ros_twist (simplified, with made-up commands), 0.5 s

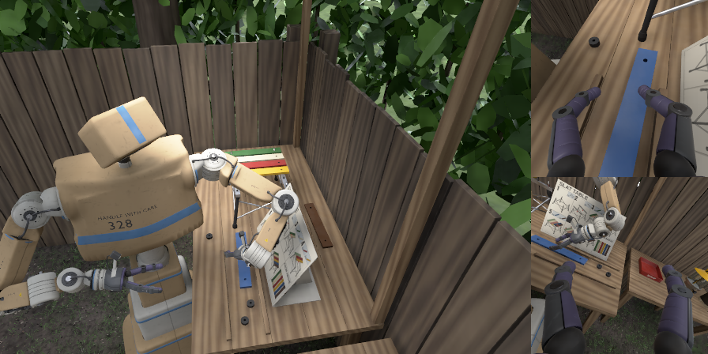R 274 2 291, 23 95 -22, 91 -13 39, 126, tips 0 -74 146, 0 74 147. L 85 330 61, -77 -4 -64, -2 100 -3, 55, tips 0 36 146, 0 -36 147. Base. Camera 980 22 1151, -72 35 -60, 44 90 1

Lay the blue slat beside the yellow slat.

right_twist: {linear: {x: 0.000, y: -0.002, z: 0.000}, angular: {x: 0.00, y: 0.00, z: 0.00}}
right_gripper: {position: 0.126}
right_thumb: {thumb_x: 0.000, thumb_y: 0.000, thumb_z: 0.000}
right_index: {index_x: 0.000, index_y: 0.000, index_z: 0.000}
left_twist: {linear: {x: 0.026, y: 0.030, z: -0.017}, angular: {x: 0.07, y: 0.04, z: -0.59}}
left_gripper: {position: 0.056}
left_thumb: {thumb_x: 0.000, thumb_y: 0.000, thumb_z: 0.000}
left_index: {index_x: 0.000, index_y: 0.000, index_z: 0.000}
cmd_vel: {linear: {x: 0.000, y: 0.000}, angular: {z: 0.000}}
